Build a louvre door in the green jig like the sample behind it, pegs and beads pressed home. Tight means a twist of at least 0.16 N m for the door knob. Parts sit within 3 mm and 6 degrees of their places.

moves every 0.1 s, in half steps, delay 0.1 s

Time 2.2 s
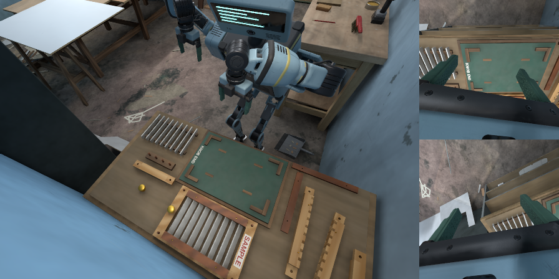C556 R467636467500600501575501434110e448597539 L516639381501600500575500434110e588607377

hold
B503502502
B509507507
B518513515
B527520522
B535526528
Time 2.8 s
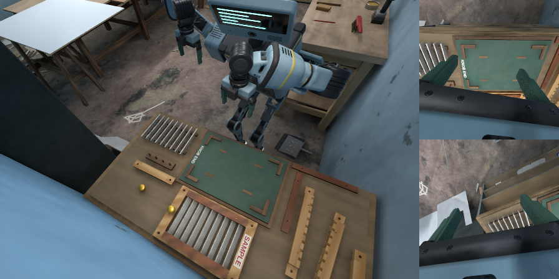C556 R468636458500600500577500436110e446597532 L519639373501600500577499437110e591607373

B540531532
B544534535
B546536537
B546536538
B545535537
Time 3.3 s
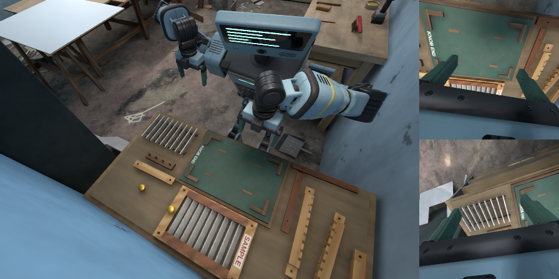C556 R473636416500600501585501447110e443597489 L535639338501600500585500447110e605607349

B542532534
B536527529
B530522524
B522517518
B513510511
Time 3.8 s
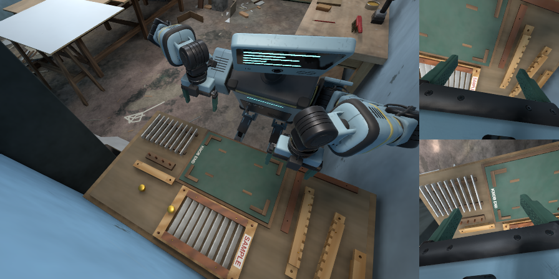C556 R483636379500600501590501457110e444597447 L553639309500600501590500457110e623607328

hold
hold
hold
hold
hold
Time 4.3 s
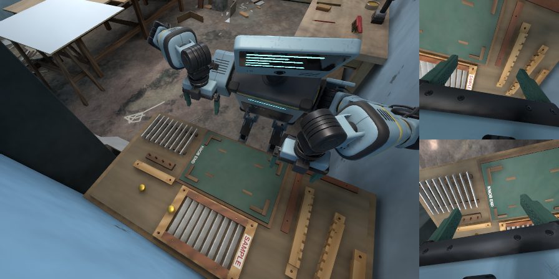C556 R484636377500600501591501458110e445597440 L554639308501600500591500458110e625607325

hold
hold
L501502498500500500460
L512512479500500500460
L527526458500500500460
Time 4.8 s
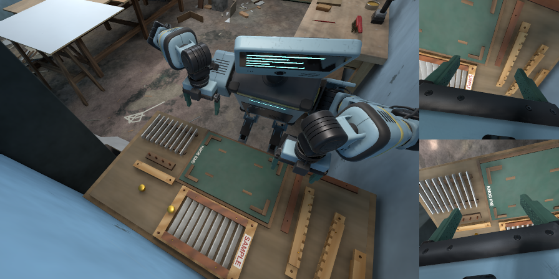C556 R484636377500600501591501458110e445597440 L555639307501600500591500458096e626608325

L539546438500502500460
L546564426
L547578425500502500500
L543588429e534546484
L537598440500502500500e530546486
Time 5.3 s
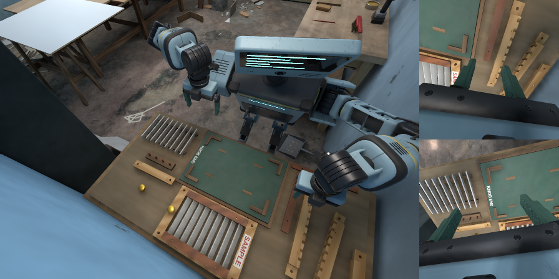C556 R484636376500600501591501458110e445597440 L566656289501600501590500457049e633617320

L531604450e524546486
L524608462500502500500e523550488
L516608474e517550489
L510594485497502500500e512538492
L505570494
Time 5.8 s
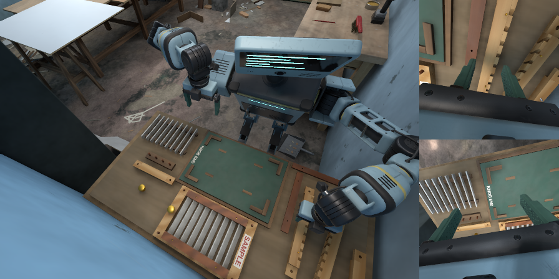C556 R484636376500600501591501458110e445597440 L574684279501600501589500455049e640630316

L501536498
L500512500500500500500
hold
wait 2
L503508497
L505518497
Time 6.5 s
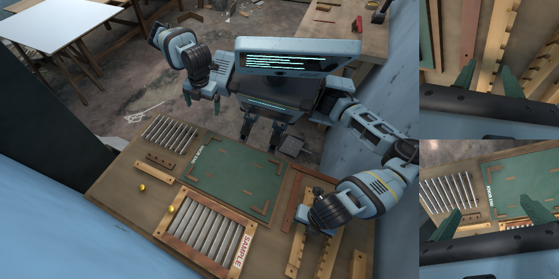C556 R484636376500600501591501458110e445597440 L574691278501600500589499455049e641634316

L505524497
L501526498
L500524500
L500520500
L500512500
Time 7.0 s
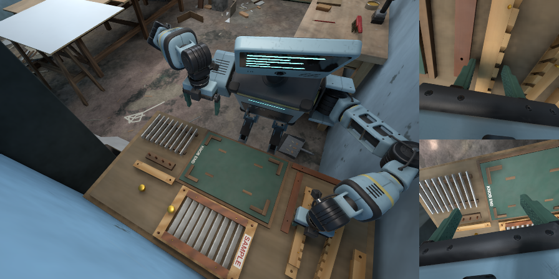C556 R484636376500600501591501458110e445597440 L575697278501600500589499455049e641637315

hold
hold
L500500500502500501460
L500500500502500501460
L500500500500500500460
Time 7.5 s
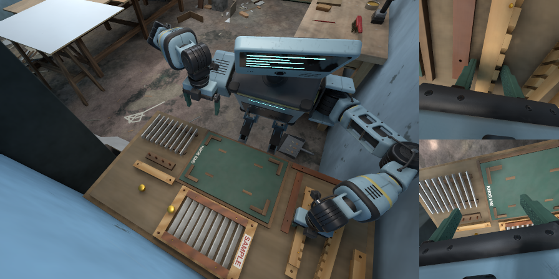C556 R484636376500600501591501458110e445597440 L575699278500600501589500455039e641638315

L500500500500500500465
L500498500
L500488500
L499474502500498500500
L488462508498488499500
L472456515498476499500
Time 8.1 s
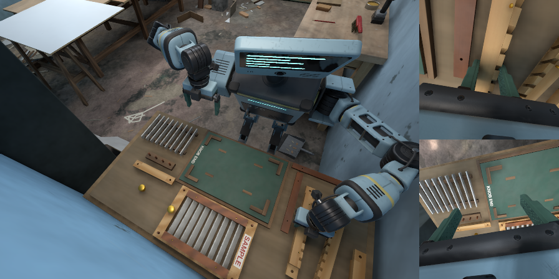C556 R484636376500600501591501458110e445597440 L575696278500600501589500455034e641637315

L446456530500462500500e463466500
L423460545499450502500
L410468552497444500500
L404478555499442502500
L403486554499438502500
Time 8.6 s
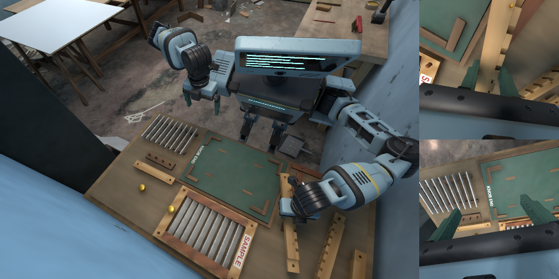C556 R484636376500600501591501458110e445597440 L558686287501600499600499492034e630629315

L403490554500436500500e411476509
L401494556498436499500
L403496557497436500500
L403500557497438500500
L403504557499438502500
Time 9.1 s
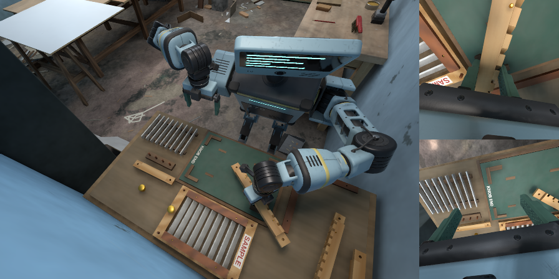C556 R484636376500600501591501458110e445597440 L531683301502600498587499549034e606624318

L407512555500442500500
L414516550500448500500e410504539
L435522537500460500500
L458522525499472502500
L481514510499486502500
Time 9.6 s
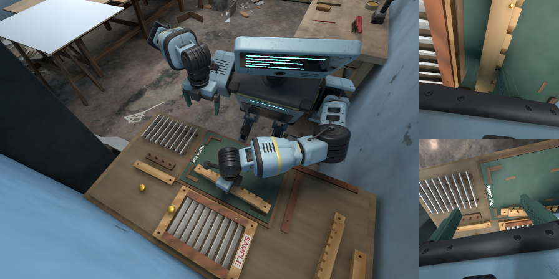C556 R484636377500600501591501458110e445597440 L508687315504600498552499585034e582625327

hold
L500500500500500500500
hold
hold
L501504498
L501508498
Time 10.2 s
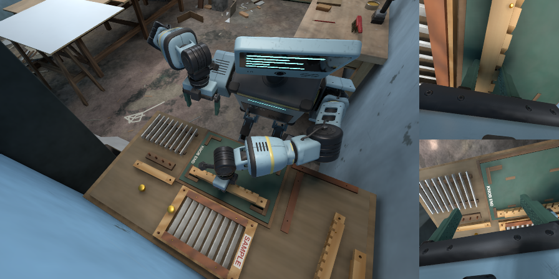C556 R484636376500600501591501458110e445597440 L505689316504600498547500588034e579626328

L501510498
L500510500
L499508502
L496504502
L496504502502500501500
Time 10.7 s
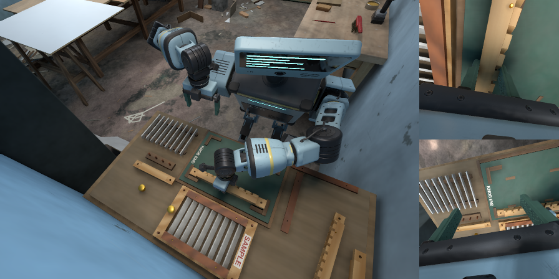C556 R484636376500600501591501458110e445597440 L505691316503600498547500588034e579627327

L499508502503500505500
L501508498
L498504496
L498504496
L501508498
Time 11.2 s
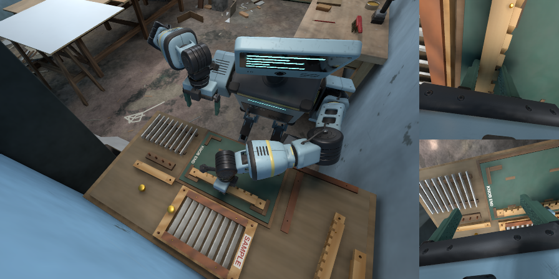C556 R484636376500600501591501458110e445597440 L505693316501600499547500588034e580629326

L501506498
hold
hold
L500502500500500500511
hold
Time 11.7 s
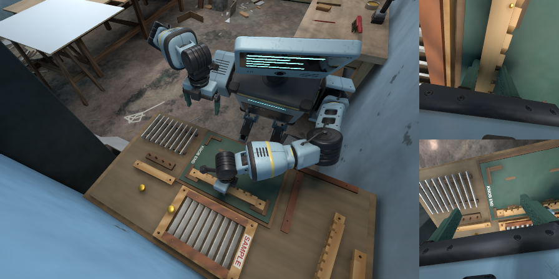C556 R484636376500600501591501458110e445597440 L505694316501600500546500589034e580629326

hold
hold
L500498500
L500482500
L500460500
L512440492
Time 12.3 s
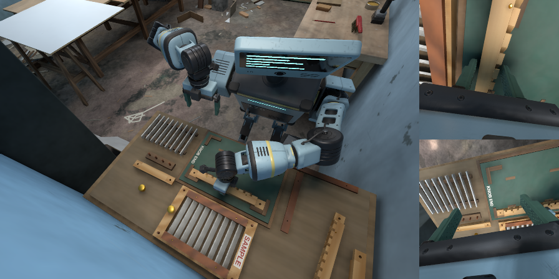C556 R484636376500600501591501458110e445597440 L505692316501600500546500589045e580629326

L527428481
L552432463
L577444445
L594458435e584476474
L600468430e587480477
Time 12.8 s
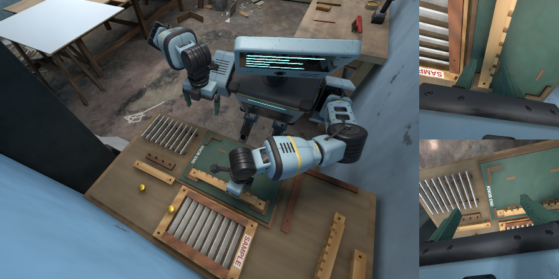C556 R484636376500600501591501458110e445597440 L518675306500600500546500589045e591621324

L600478430e585490480
L600484427e584498484
L602490428e580504486
L602492428e574508489
L602494428e569510492
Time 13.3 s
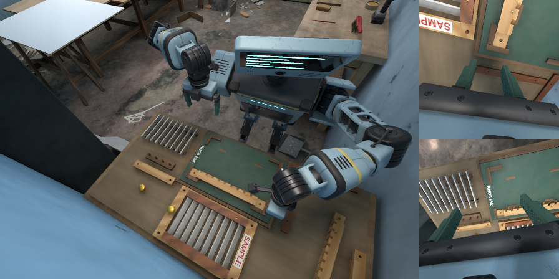C556 R484636376500600501591501458110e445597440 L546670287500600500547500589045e614619319

L603498427e564510496
L600500430
L597500430
L581502440
L560502456
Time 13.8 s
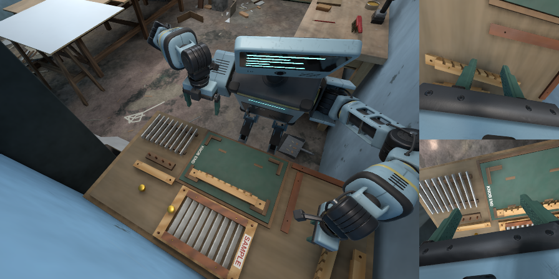C556 R484636376500600501591501458110e445597440 L574670269500600500546500589045e631622318

L535502474
hold
L501500498
L500500500
hold
B500503500
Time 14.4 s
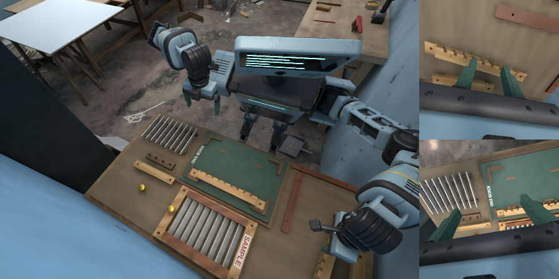C556 R484636376500600501591501458110e445597440 L580670264501600500546500589045e634624317

B499510501
B499516502
B499517502
B500511501
hold
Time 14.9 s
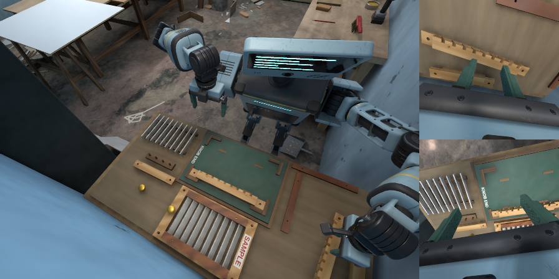C556 R491636373499600501591501458110e450597438 L587670262501600500546500589045e640624316

hold
hold
hold
hold
hold
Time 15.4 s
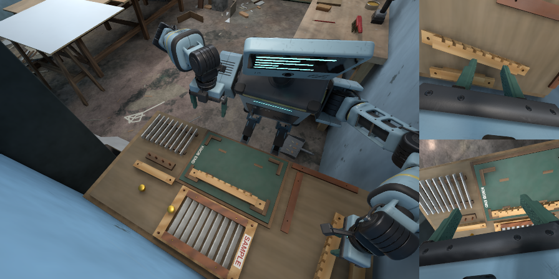C556 R490636374500600501591501458110e451597437 L587670262501600500546500589045e641624315

hold
L502504494500516500504
L507512485500534500500
L508520481500552500500
L507524480500566500500
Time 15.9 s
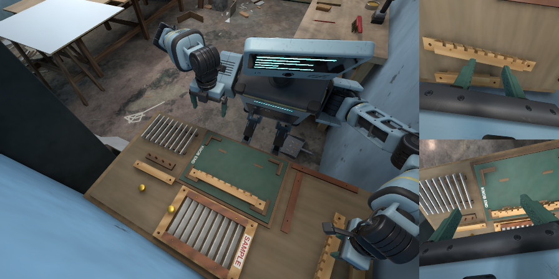C556 R490636374500600501591501458110e451597437 L588672260501600500561499580049e641625315

L508528481500572500500
L508530484500574500500
L507532485500574500500
L505532488500574500500e498514496
L502532491500574500500e500514497
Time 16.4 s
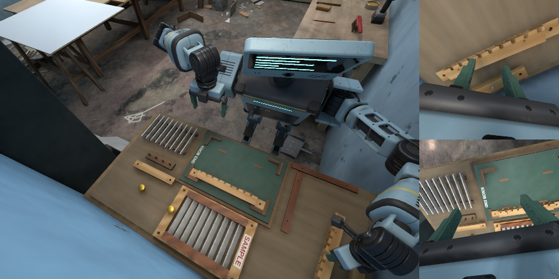C556 R490636374500600501591501458110e451597437 L590680255501600501597499524049e640631313

L502532494500574500500e503518497
L504536495500574500500e505520497
L503534497500572500500e501514496
L501532498500560500500e503516497
L498524499500546500500
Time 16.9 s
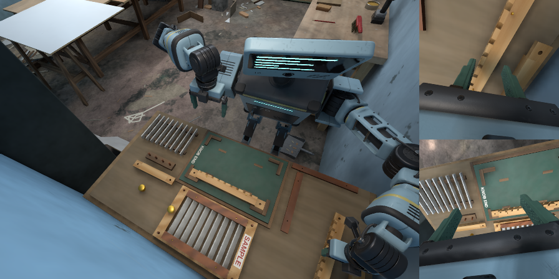C556 R490636374500600501591501458110e451597437 L591689254501600501590500457049e640635312

L498512499500526500500
L500504500
hold
hold
L500516500
L503532500498500499500
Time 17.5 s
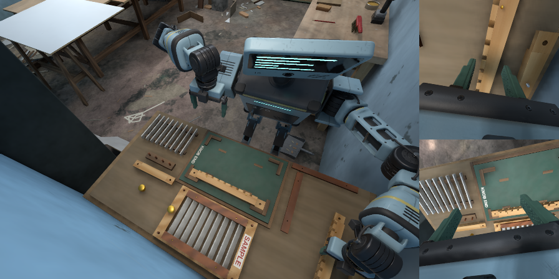C556 R490636374500600501591501458110e451597437 L590692254501600501582500443049e640637311

L503536500
L503530500
L502516501
L500506500
hold
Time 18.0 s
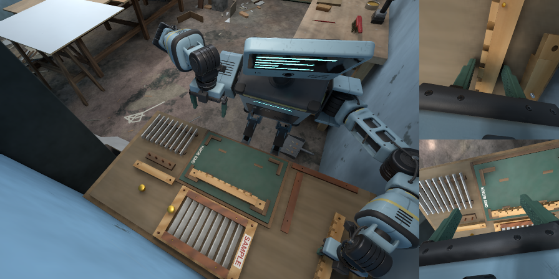C556 R490636374500600501591501458110e451597437 L591699254501600500582499443049e642641311

hold
L500500500500500500460
L500500500500500500460
L500500500500500500460
hold
L500498500
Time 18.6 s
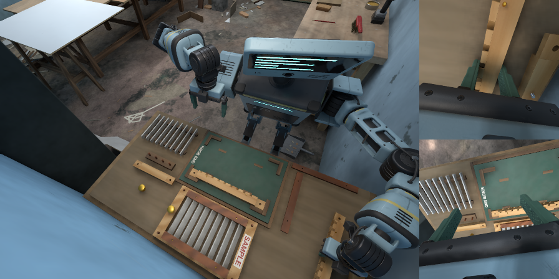C556 R490636374500600501591501458110e451597437 L591699254501600500582499443034e641641311

L500488500
L499474502500498500500
L491460514500490500500
L483452530500482500500
L467450556499472502500
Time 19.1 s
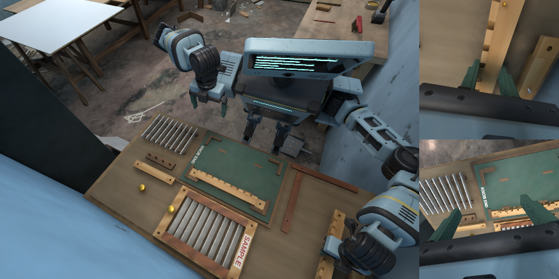C556 R490636373500600501591501458110e451597437 L590693256501600500585499448034e642638311

L452456580499464502500e514468509
L442466595500458500500e505466509
L439474598502456501500e496470507
L438480599502456501500e488474505
L437484601500454500500e481474505
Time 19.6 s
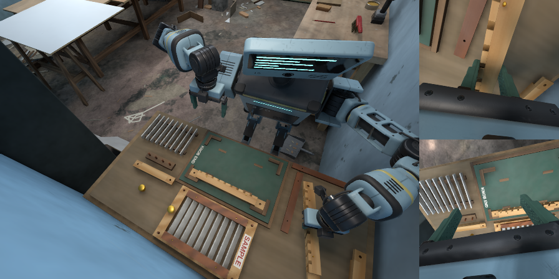C556 R490636374500600501591501458110e451597437 L575683278501600499598499482034e644630314

L438488602500452500500e469474503
L438492602500452500500e463474503
L438494599500452500500e456472505
L438496599500452500500e448474506
L439498601500452500500e443472509
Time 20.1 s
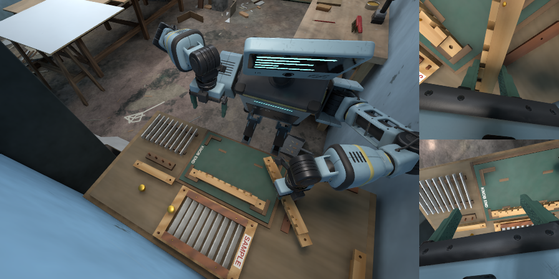C556 R490636374500600501591501458110e451597437 L558681305502600498597499526034e635623315

L438500602500452500500e436468514
L438504599499452502500e429472516
L438506599499454502500e425472521
L439508601500454500500e420474527
L439510601500454500500e415478533
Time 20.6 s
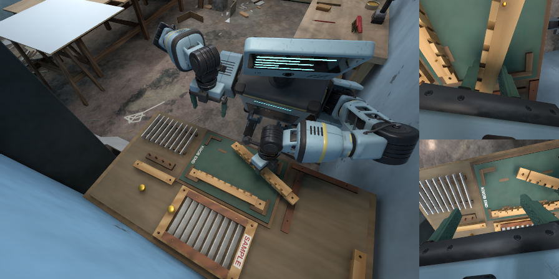C556 R490636374500600501591501458110e451597437 L540681333502600497576500565034e616615319

L440516596500458500500e415484536
L446522590500462500500e418488539
L459528568500468500500e437496531
L474528543500478500500e456502521
L488518521502488501500
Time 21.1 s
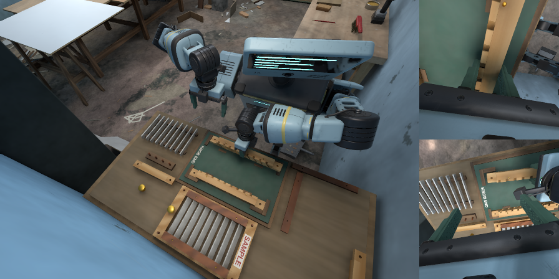C556 R490636374500600501591501458110e451597437 L526687355504600498549500587034e594611328

hold
hold
hold
L500500500
L500504497
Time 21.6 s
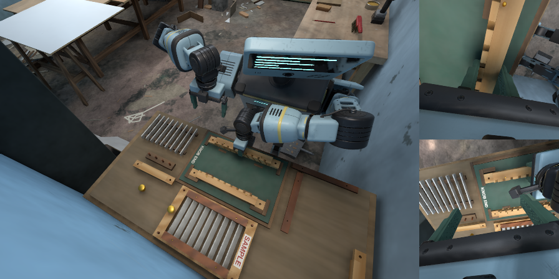C556 R490636374500600501591501458110e451597437 L525689357503600498546500589034e592611329

L500508497500502500500
L501510498
L500510500
L499508502
L496504502
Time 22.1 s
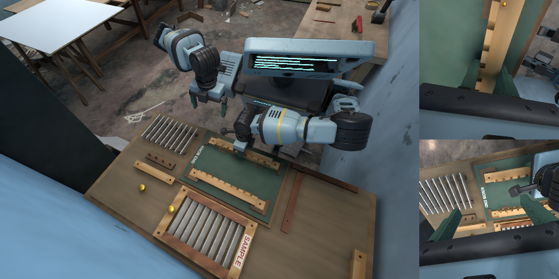C556 R490636374500600501591501458110e451597437 L525691356503600498547500588034e591613329

L497504500500500503500
L500508500502500507500
L502508501
L502504504
L502504504
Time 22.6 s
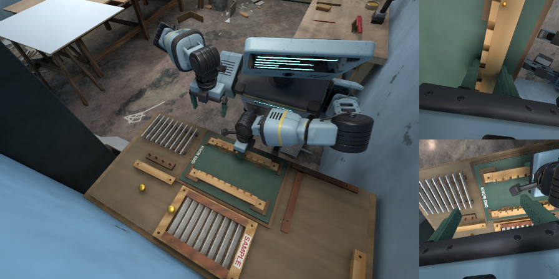C556 R490636373500600501591501458110e451597437 L525693357500600499547501588034e592614328

L502506501
L503506500
hold
hold
L500502500500500500511
hold
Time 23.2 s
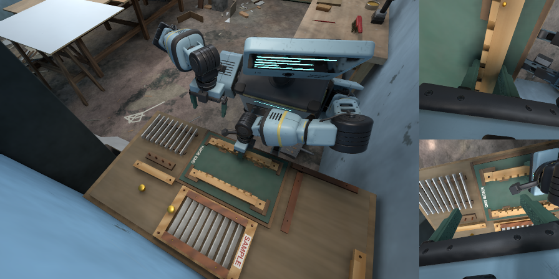C556 R490636374500600501591501458110e451597437 L526694357500600499547500588034e592614327

hold
hold
L500498500
L500480500
L500458500
L509440489
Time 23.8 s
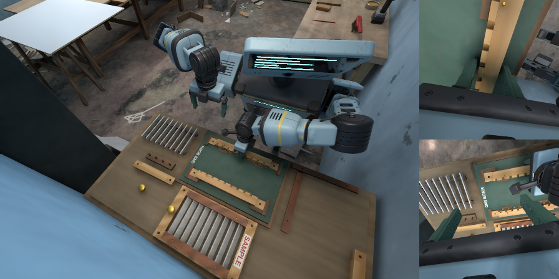C556 R490636374500600501591501458110e451597437 L526693357500600499547500588045e592613327

L521430475e542488488
L541432451e564498473
L559442429
L571458416
L576470409
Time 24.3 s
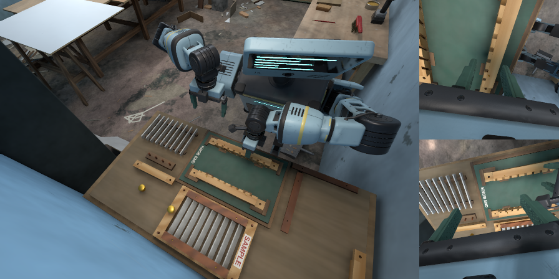C556 R490636374500600501591501458110e451597437 L534676347500600499547501588045e607610323

L577480408e595512480
L577486408e588512488
L577490408e586518491
L574494411e579522493
L560498428e559518498
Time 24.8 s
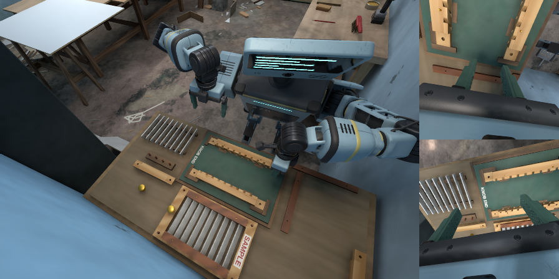C556 R490636374500600501591501458110e451597437 L555670322500600500547500588045e632614319

L543500445e540512499
L523502470
L508500491
hold
hold
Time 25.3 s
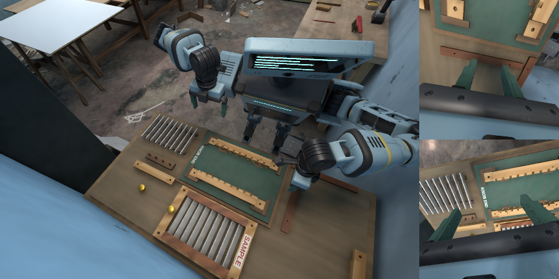C556 R490636374500600501591501458110e451597437 L566670310500600500547500589045e642617318

hold
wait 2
R497500500500502500500
R493500499497506500500
R488500498496510499500
R483502499496514499500
